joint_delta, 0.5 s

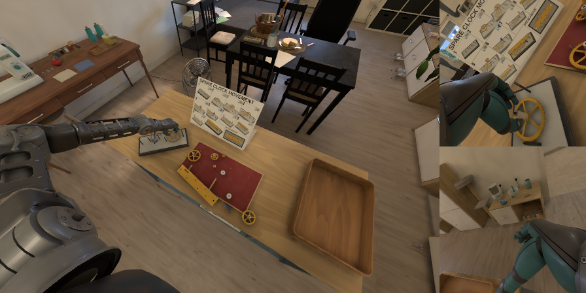R joints -56 10 68 144 54 -58 86, 254 -553 293, 78 25 -57, 9 -95 -29, 96, tips 15 -12 123, 21 106 124, 4 106 125, -13 107 122. L joints 4 85 -39 90 67 -15 -1, 476 587 76, 10 23 -97, -97 25 -4, 27, tips 15 -26 124, 24 -68 126, 6 -68 125, -10 -40 66. Torso joints 418. Base. Head 36 59. Camera 215 40 787, 42 31 -85, 59 -81 0

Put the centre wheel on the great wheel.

R500500501500501500500500 L496584492633466504527501t500500500i500500500m500499500r500500500 E500500
